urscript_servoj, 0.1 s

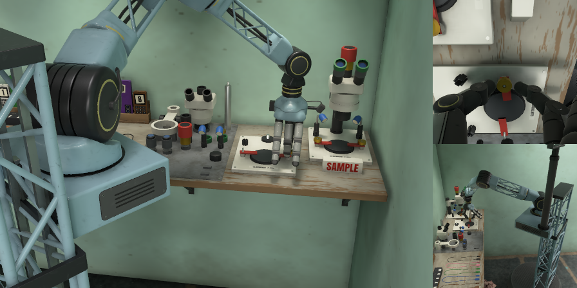R joints -35 66 -45 87 -125 -52 -64, 804 94 55, 0 0 -100, -82 -57 0, 32, tips 0 -28 176, 30 125 157, 0 27 178, -30 122 159. Torso joints 605. Base. Camera -305 -753 717, 62 66 -43, 73 -69 -1
servoj([-0.6146, 1.1455, -0.7824, 1.5190, -2.1784, -0.8994, -1.1115])
rq_move(202)
set_thumb([0.000, -0.028, 0.176])
set_index([0.030, 0.125, 0.157])
set_middle([0.000, 0.027, 0.178])
set_ring([-0.030, 0.122, 0.159])
set_torso([0.605])
set_base([0.000, 0.000, 0.0000])

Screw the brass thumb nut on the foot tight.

servoj([-0.5755, 1.1125, -0.7112, 1.5201, -2.2563, -0.8567, -1.4897])
rq_move(203)
set_middle([0.000, 0.026, 0.178])
set_ring([-0.030, 0.126, 0.156])
set_base([0.000, 0.000, 0.0003])
